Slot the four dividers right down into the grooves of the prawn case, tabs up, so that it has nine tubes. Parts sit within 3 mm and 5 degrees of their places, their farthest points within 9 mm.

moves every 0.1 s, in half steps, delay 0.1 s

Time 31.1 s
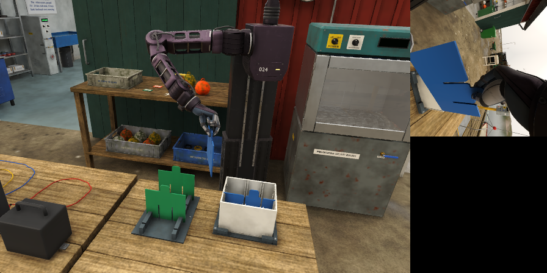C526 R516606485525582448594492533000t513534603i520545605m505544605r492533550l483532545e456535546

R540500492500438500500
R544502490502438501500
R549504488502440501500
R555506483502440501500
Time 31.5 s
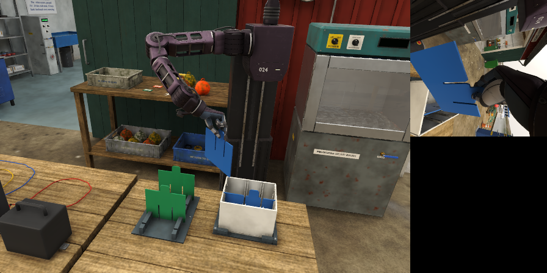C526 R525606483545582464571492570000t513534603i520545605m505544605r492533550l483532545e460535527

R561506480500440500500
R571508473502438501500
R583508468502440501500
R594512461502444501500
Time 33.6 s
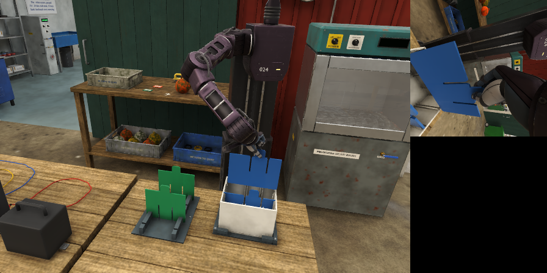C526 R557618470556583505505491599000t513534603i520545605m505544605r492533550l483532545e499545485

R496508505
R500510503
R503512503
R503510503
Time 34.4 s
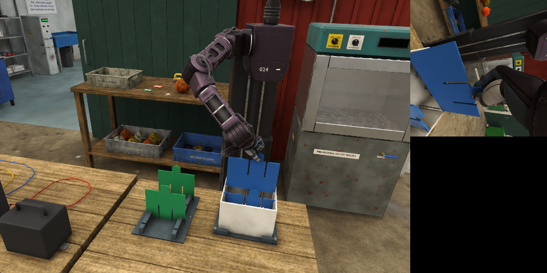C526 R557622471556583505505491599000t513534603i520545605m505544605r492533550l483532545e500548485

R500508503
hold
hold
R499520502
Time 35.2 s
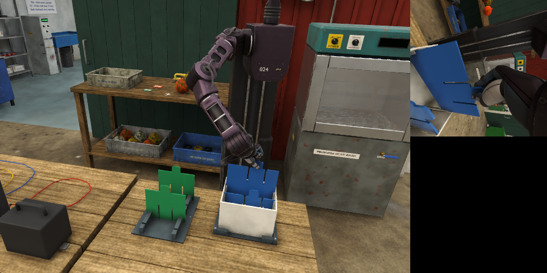C526 R557635471556583505505490599000t513534603i520545605m505544605r492533550l483532545e505557485

R499596502
R500580503
R500560503
R502540501
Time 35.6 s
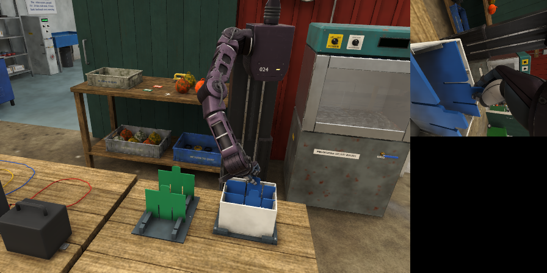C526 R557650471556583505505491599000t513534603i520545605m505544605r492533550l483532545e515569488

R502528501
R502518501
R502512501
hold
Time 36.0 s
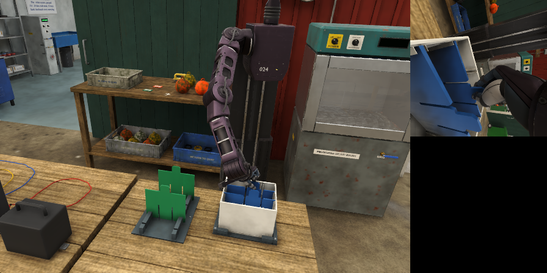C526 R557653471556583505505491599000t512534603i520545605m505544604r492533550l483532545e518572489

hold
Rt505528484i496484492m499485491l499500500
R502506501t501510496i499494498m500495497l499500500
R502504501t500499500i500501500m500501500l501500500
R502500501t500497500i500503500m500503500l501500500
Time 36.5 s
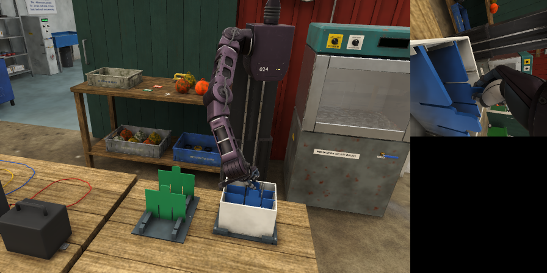C526 R556653471556583505505491599000t512533603i520546606m505545605r492534550l482532545e518572489

R502482501t500496500i500505500m500505500
R501458498500502500500t501490500i499510499m500510500r500500502l500500502
R498436490500510500500t500491501i499508500r500500503l500500503e447444485
R491428480500522500500t500495501r500500503l500500502e439438489
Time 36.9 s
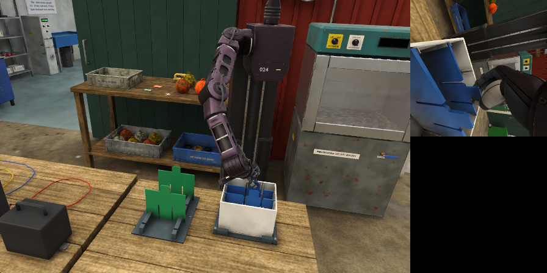C526 R556647470556583503508491599017t512524604i520554605m505554605r492534552l483532547e511565487

R480442468500540500500r499500503l500500501
R470462457500554500500l500500501
R462480458502560501500
R458488466502560501500
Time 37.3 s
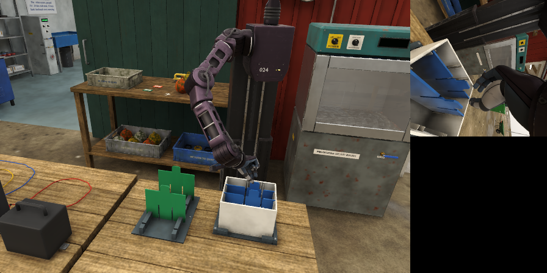C526 R550638461553583485540491591020t512523604i519556605m505556605r491533555l482532549e498558489

R455494476500562500500l500501501
R454496480500562500500
R452498486500562500500
R449498489502562501500
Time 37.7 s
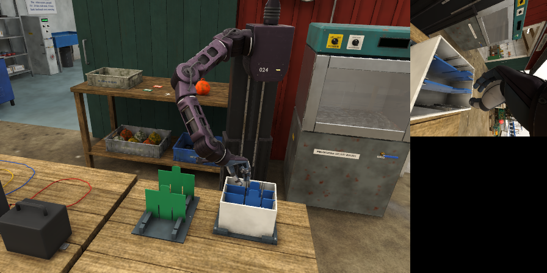C526 R540637456541584465575491566020t512523604i519556605m505556605r491534555l482533550e485556497

R449498492499562502500
R449498492499562502500
R448498494500560500500
R447498495502562501500
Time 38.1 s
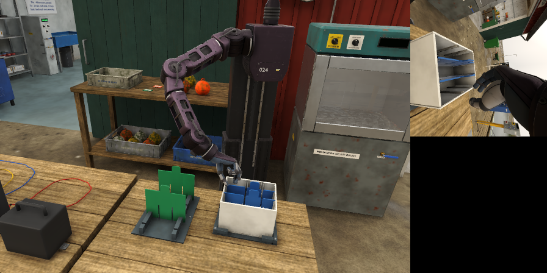C526 R529637453522584451596491528020t512523604i519556605m505556605r491534555l482533550e475555507

R446498497502562501500
R447498498500560500500
R447500498500560500500
R446502500500562500500
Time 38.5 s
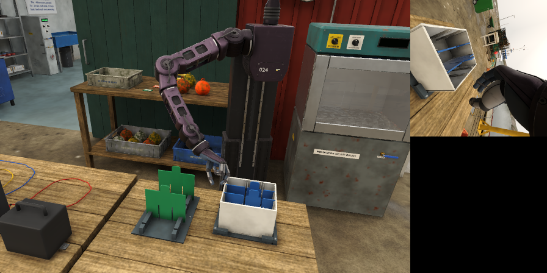C526 R517637452500585447598491485020t512523604i519556605m505556605r491534555l482533550e468555518

R448500501500562500500
R445500504502562501500
R443500503502562501500
R441500503500562500500
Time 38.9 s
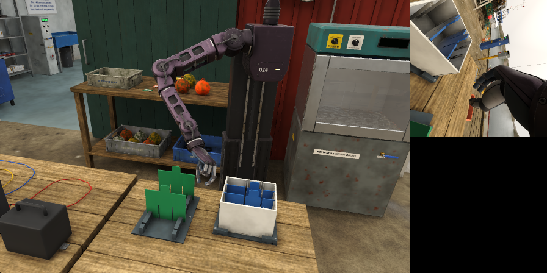C526 R504637453477586454583492445020t512523604i519556605m505556605r491534555l482533550e465560529

R441500506498562499500
R441500509499562502500
R440502510499562502500
R441504511500562500500
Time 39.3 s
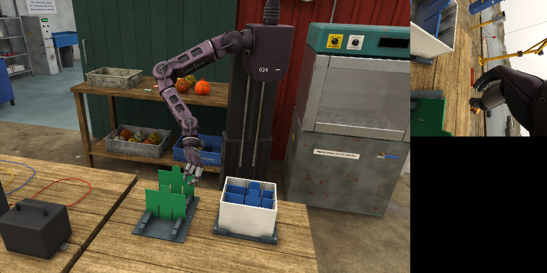C526 R491638455460586467552492415020t512523604i519556605m505556605r491534555l482533550e465564535

R439506515500562500500
R438508516500560500500
R442512517500556500500
R448514517500550500500
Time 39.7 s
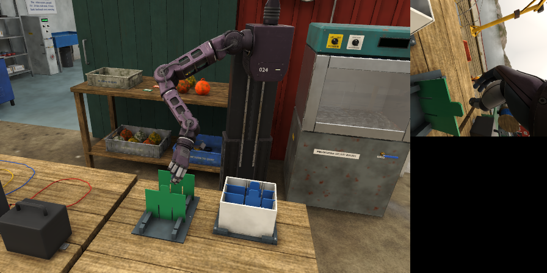C526 R478639459451586486512491401020t512523604i519556605m505556605r491534555l482533550e467568537

R459520515502540501500
R473524511502528501500
R488518505500514500500
R496508502
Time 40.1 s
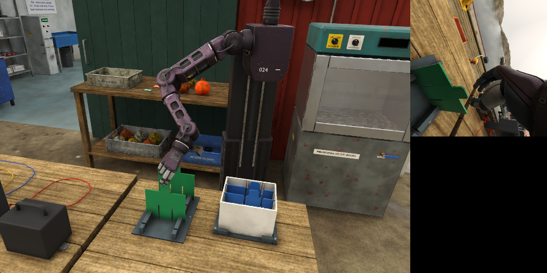C526 R471644462450586498491492401020t512523604i519556605m505556605r491534555l482533550e469572538

hold
hold
R503500500
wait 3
R503516500500502500500t500505500i500495500m500496500
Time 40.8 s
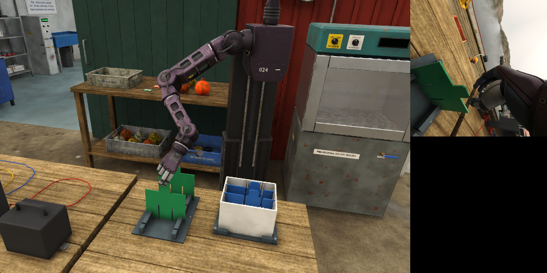C526 R471644462450586497491492401020t512523604i519556605m505556605r491534555l482533550e469572538

R503532500500502503500
R503538500t500505500i500495500m500496500
R503532500t500505500i500495500m500496500e514516493
R502522501t500504500i500495500m500496500
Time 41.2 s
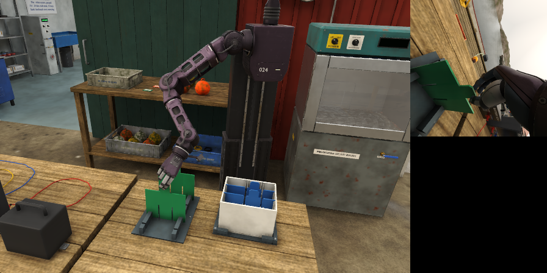C526 R471650461449586498490492401010t512528604i520551605m505552605r491534555l482533550e472577537

R502514501t500504500i500494500m500496500
R502508501t500505500i500494500m500496500
R503504500t500502500i500497500m500496500
Rt501500500i500499499m500496500
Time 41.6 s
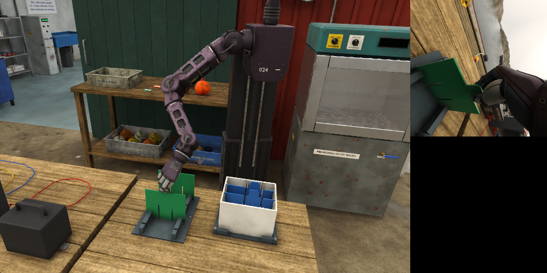C526 R471653462449586498490492401002t512532605i520546607m505547605r491534555l482533550e473578536

Rt501502499i500498499m500499500
Rt503520492i498490496m500494496r500500499
Rt505536481i495483492m499488492r500500498l501500498
Rt507544471i493478489m498484489r500500497
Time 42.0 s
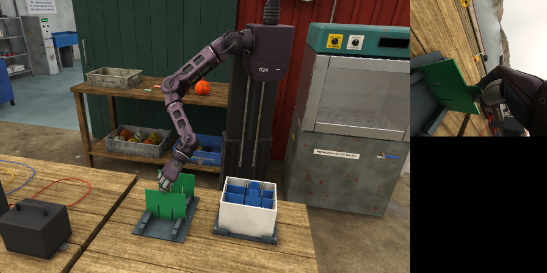C526 R471653462449586498490492401000t512532605i521543606m505543604r491534554l482533549e473578536

Rl501499497
Rt507541472i492478488
hold
hold
Rm498484489
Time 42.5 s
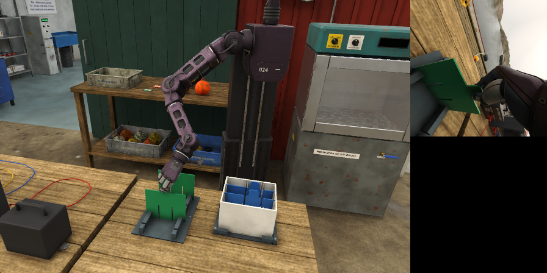C526 R471653462449586498490492401000t512533604i521543606m505543604r491533552l483532546e473578536

R502500501500500500500i492477487
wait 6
R501500498
hold
hold
hold
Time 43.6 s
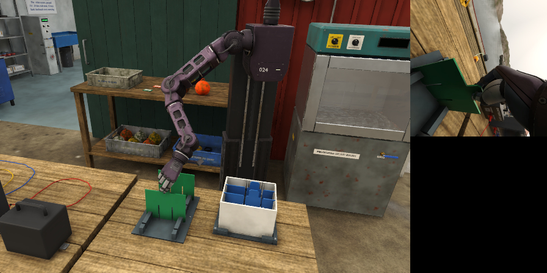C526 R471653461449586498490492401000t512533604i521543606m505544604r491533552l483532546e473578536

R502486501
R502470501
R503446500500498500500
R504428501500496500500
R506412499500490500500
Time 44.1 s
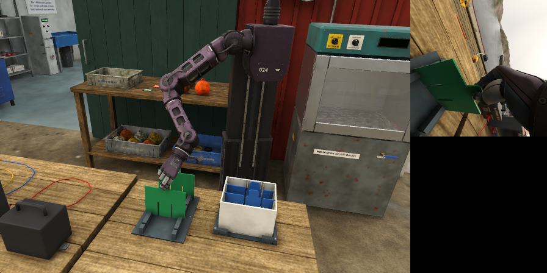C526 R471646461449586498491492401000t512533604i521543606m505544604r491533552l483532546e469572537

R510406500500484500500
R518406497500478500500
R527412496500474500500
R536424491500470500500
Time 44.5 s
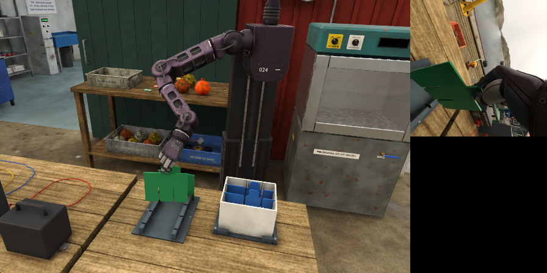C526 R474627461450586491503491400000t511533604i521543606m505544604r491533552l483532546e462557538

R544436487500468500500
R548452485500468500500
R548462485500472500500
R540476489500478500500
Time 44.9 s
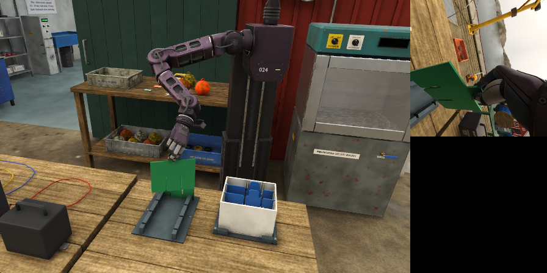C526 R482616458452586480525491403000t511533604i521542606m505544604r491533552l483532546e460550537

R530484491500484500500
R518492494500490500500
R510496498
hold
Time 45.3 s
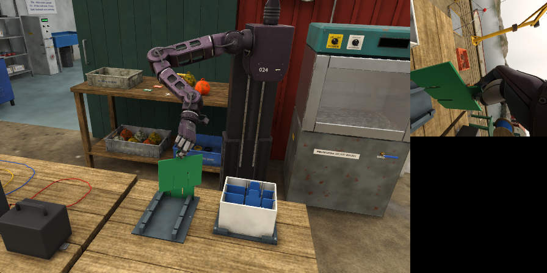C526 R487613456455586476534491406000t511533604i521542606m505544604r491533552l483532546e460550536

hold
hold
R519492495500492500500
R539486490500482500500
R558480486500474500500
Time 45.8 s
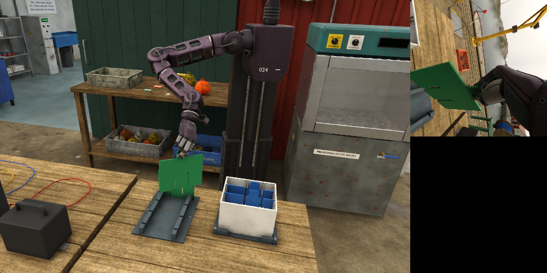C526 R489612455456586474537491408000t511533604i521542606m505544604r491533552l483532546e460550536

R572480484500470500500
R590482485501470498500
R600484489500470497500
R605488495498470499500
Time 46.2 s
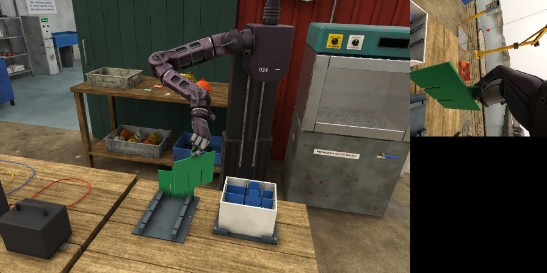C526 R505608452462586466555491417000t511533604i521542606m505544604r491533552l483532546e463557531

R604494505498472499500e526540472
R603500517498470499500e523532475
R601504528498464499500
R593504538498454499500
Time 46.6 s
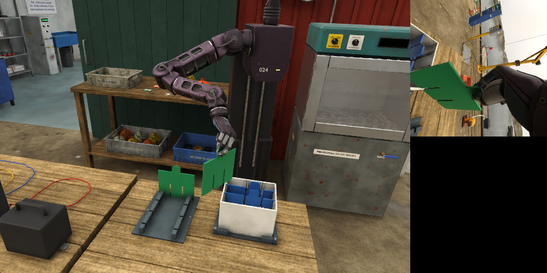C526 R526608453471586458571490430000t511533604i521542606m505544604r491533552l483532546e468564526

R587504543500446497500
R577506545500444497500
R567510542500446497500
R546522530500460497500
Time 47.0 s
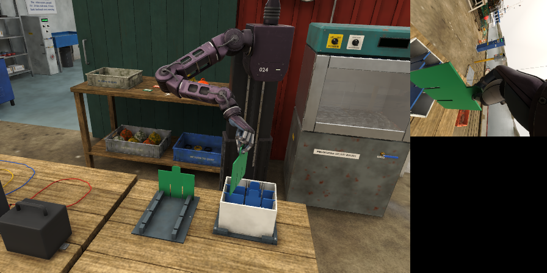C526 R543609461489586450591489461000t511534604i521542606m505545604r491533552l483532546e470565524

R526534516501476498500
R512536507
R505530504500496500500
R503518503500498500500
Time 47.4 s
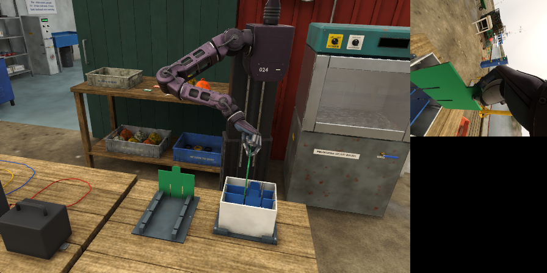C526 R548615464497586449596488475000t511534604i521542606m505545604r491533552l483532546e471567524

R502508501
hold
hold
R502500501
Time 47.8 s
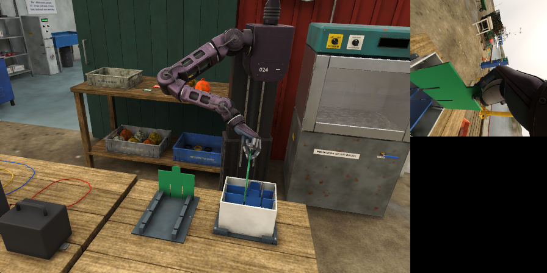C526 R548617464498586449596488476000t511534604i521542606m505545604r491533552l483532546e471567524

R502504501500502500500
R501508498
R503510500501502498500
R503510500
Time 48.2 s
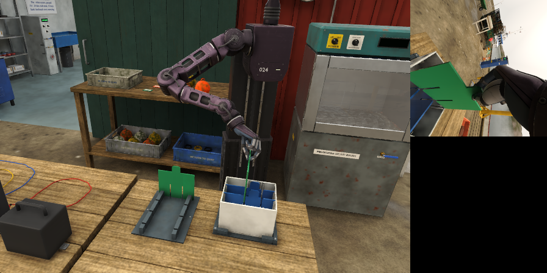C526 R548618464497586449596488475000t511534604i521542606m505545604r491533552l483532546e471568524

R502510501
R502510501
R503510503
R503508503
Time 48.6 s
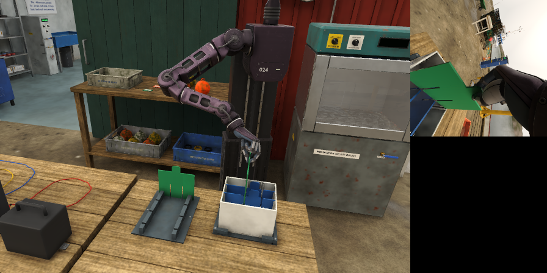C526 R548620464498586449596488474000t511534604i521542606m505545604r491533552l483532546e472569525

R502510501
R501510498
R503512500
R502512501
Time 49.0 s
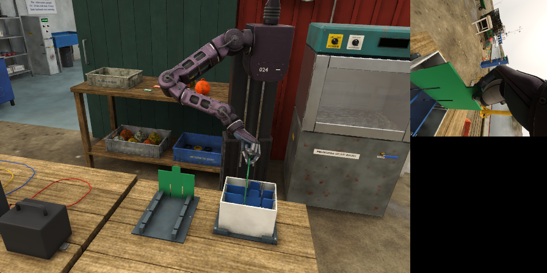C526 R548622464498586449596488474000t511534604i521542606m505545604r491533552l483532546e472570525

hold
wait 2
R503502500
hold
R503510500
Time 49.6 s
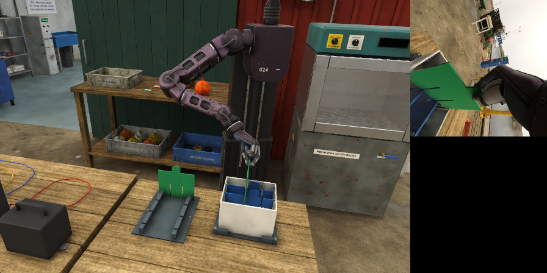C526 R548623464498586449596488474000t511534604i521542606m505545604r491533552l483532546e472571525

R503528500
R502552501
R500578500
R500592500
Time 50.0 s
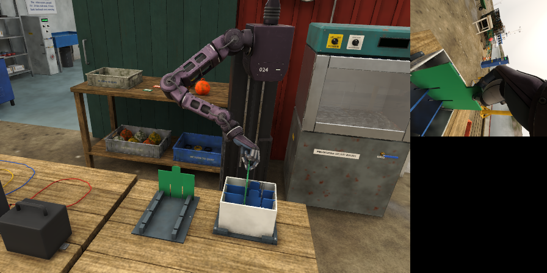C526 R548632464498586449596487474000t511534604i521542606m505545604r491533552l483532546e475575526

R500596500
R501584498499500502500
R501568498
R503548500
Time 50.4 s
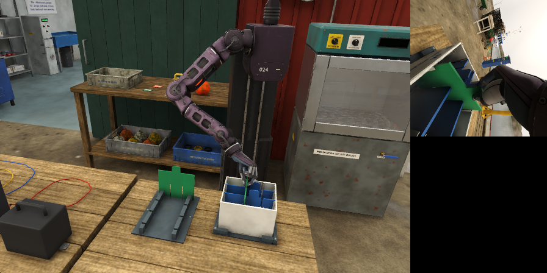C526 R548648464498586449596487474000t511534604i521542606m505545604r491533552l483532546e481582528

R503532500
R501522498
R501516498
hold
